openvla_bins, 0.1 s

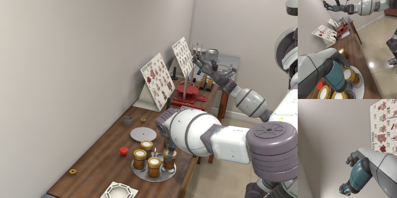R 319 -231 1621, -40 -43 -81, -76 -34 55, 80, tips 21 7 153, 33 108 155, 9 108 155. L 96 239 1261, -7 90 43, -13 42 -90, 50, tips 21 -23 153, 34 -93 155, 9 -94 155. Base. Camera 862, 7 -90 -43

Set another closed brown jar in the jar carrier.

128 128 128 128 128 128 172 128 128 128 128 128 128 128 128 128 128 131 129 128 128 128 75 128 128 128 128 128 128 128 128 128 128 128 128
